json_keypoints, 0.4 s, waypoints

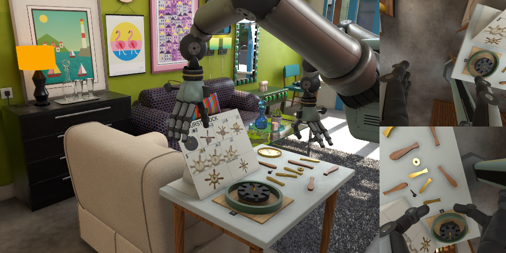R 346 -208 192, -4 1 -100, -93 36 4, 43, tips 0 -34 132, 23 102 129, 0 27 131, -23 102 129. L 479 365 350, 0 0 -100, 9 -100 0, 126, tips 0 76 145, 23 -74 147, 0 -74 147, -23 -74 147. Base. Camera -109 1091 640, 61 -74 -29, -77 -64 1
{"right": {"points": [350.4, -209.2, 311.9, 375.4, -219.8, 190.8, 316.7, -196.9, 193.1], "thumb": [0.0, -34.1, 131.5], "index": [23.0, 102.3, 128.9], "middle": [0.0, 26.7, 130.5], "ring": [-23.0, 102.3, 129.0]}, "left": {"points": [479.4, 364.6, 469.7, 486.1, 292.3, 349.4, 472.3, 437.8, 350.0], "thumb": [0.0, 75.7, 144.9], "index": [23.0, -74.0, 146.6], "middle": [0.0, -74.0, 146.6], "ring": [-23.0, -74.0, 146.6]}, "base": [0.0, 0.0, 0.000]}

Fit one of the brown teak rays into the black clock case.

{"right": {"points": [327.0, -208.7, 234.8, 350.8, -209.0, 113.5, 291.8, -208.9, 116.3], "thumb": [0.0, -35.5, 131.2], "index": [23.0, 103.3, 128.9], "middle": [0.0, 23.9, 130.7], "ring": [-23.0, 103.3, 128.9]}, "left": {"points": [479.8, 364.8, 469.6, 486.4, 292.5, 349.3, 472.7, 438.0, 349.9]}, "base": [-0.1, -0.1, 0.000]}
